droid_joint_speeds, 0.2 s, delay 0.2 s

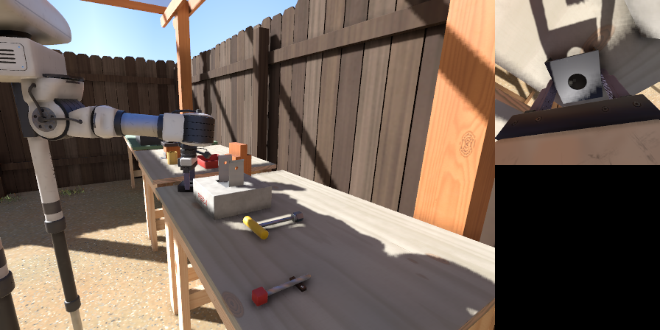R joints 19 86 -98 114 -97 84 114, 586 277 26, -1 0 -100, -32 -95 1, 80. Torso joints 621. Base. Camera 518 -798 358, 28 93 -23, 96 -29 1

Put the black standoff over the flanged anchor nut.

[0.01, 0.19, 0.27, 0.05, 0.28, 0.17, 0.01, 0.37, 0.000, 0.000, 0.000, 0.00]
